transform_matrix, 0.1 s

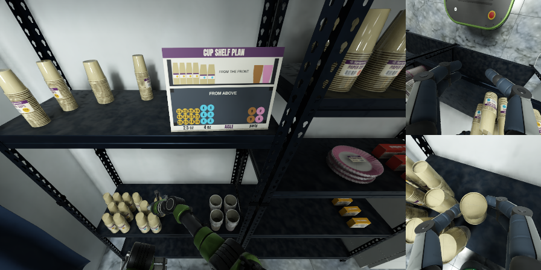R 591 263 727, 62 32 -72, 46 -89 1, 42, tips 0 -29 144, 12 28 146, -12 30 147. L 292 201 722, 10 -32 -94, -8 94 -33, 43, tips 0 31 145, 12 -29 146, -12 -30 147. Base. Head 0 38. Camera 119 1 1597, 79 0 -62, 0 -100 0
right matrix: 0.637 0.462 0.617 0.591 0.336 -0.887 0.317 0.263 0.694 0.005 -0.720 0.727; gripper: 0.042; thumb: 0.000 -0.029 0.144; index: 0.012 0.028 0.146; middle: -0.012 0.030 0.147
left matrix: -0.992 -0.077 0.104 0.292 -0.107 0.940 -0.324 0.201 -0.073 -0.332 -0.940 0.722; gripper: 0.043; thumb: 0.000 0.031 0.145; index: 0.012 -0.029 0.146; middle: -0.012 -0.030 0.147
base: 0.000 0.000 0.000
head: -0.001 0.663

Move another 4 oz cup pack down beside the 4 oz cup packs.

right matrix: 0.631 0.462 0.623 0.584 0.331 -0.887 0.323 0.274 0.702 0.002 -0.713 0.717; gripper: 0.027; thumb: 0.000 -0.015 0.141; index: 0.012 0.017 0.143; middle: -0.012 0.017 0.144
left gripper: 0.044; middle: -0.012 -0.030 0.146
